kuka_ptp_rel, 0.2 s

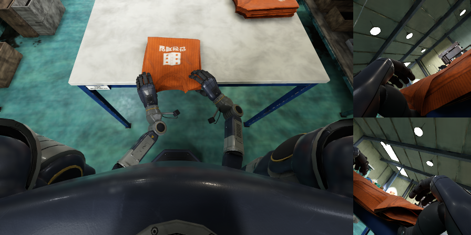R joints 49 -5 -35 78 111 -65 -115, 487 -81 808, 65 65 -40, 28 28 92, 58, tips 15 11 125, 21 82 125, 4 85 125, -13 82 122, -28 83 109. L joints -20 -11 -12 84 -123 -56 122, 488 133 808, 89 24 -40, -38 -10 -92, 58, tips 15 -11 124, 21 -83 125, 4 -85 125, -13 -82 122, -28 -84 110. Torso joints 527. Base. Head 0 69. Camera 88 0 1362, 36 0 -93, 0 -100 0

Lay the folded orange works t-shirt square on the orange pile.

R: PTP_REL {A1 -0.10, A2 -0.95, A3 0.69, A4 2.70, A5 -3.79, A6 1.00, A7 3.17}
R: GRIP(54.6)
R: SET_middle({middle_x 0.0, middle_y -2.1, middle_z 0.0})
R: SET_ring({ring_x 0.1, ring_y -1.3, ring_z 0.0})
L: PTP_REL {A1 0.58, A2 -0.83, A3 -0.51, A4 2.71, A5 3.28, A6 2.25, A7 -3.57}
L: GRIP(54.3)
L: SET_middle({middle_x 0.0, middle_y 1.4, middle_z 0.0})
L: SET_ring({ring_x 0.0, ring_y 1.0, ring_z 0.0})
L: SET_little({little_x 0.1, little_y 1.3, little_z 0.0})
